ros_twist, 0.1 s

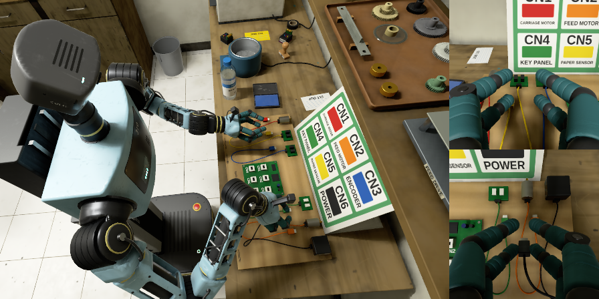R 484 -164 129, 53 -1 -85, 0 -100 1, 10, tips 19 -13 131, 19 13 131, -19 14 131, -19 -14 131. L 474 164 119, 96 0 -28, 0 -100 0, 26, tips 19 21 131, 19 -21 131, -19 -21 131, -19 21 131. Base. Camera 349 -366 879, -1 51 -86, 99 -9 -7

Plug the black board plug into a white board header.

right_twist: {linear: {x: 0.010, y: 0.011, z: 0.007}, angular: {x: -0.09, y: -0.12, z: 0.06}}
right_gripper: {position: 0.010}
right_thumb: {thumb_x: 0.000, thumb_y: 0.000, thumb_z: 0.000}
right_index: {index_x: 0.000, index_y: 0.000, index_z: 0.000}
right_middle: {middle_x: 0.000, middle_y: 0.000, middle_z: 0.000}
right_ring: {ring_x: 0.000, ring_y: 0.000, ring_z: 0.000}
left_twist: {linear: {x: 0.001, y: 0.004, z: -0.001}, angular: {x: 0.00, y: 0.00, z: 0.00}}
left_gripper: {position: 0.026}
left_thumb: {thumb_x: 0.000, thumb_y: 0.000, thumb_z: 0.000}
left_index: {index_x: 0.000, index_y: 0.000, index_z: 0.000}
left_middle: {middle_x: 0.000, middle_y: 0.000, middle_z: 0.000}
left_ring: {ring_x: 0.000, ring_y: 0.000, ring_z: 0.000}
cmd_vel: {linear: {x: 0.000, y: 0.000}, angular: {z: 0.00}}
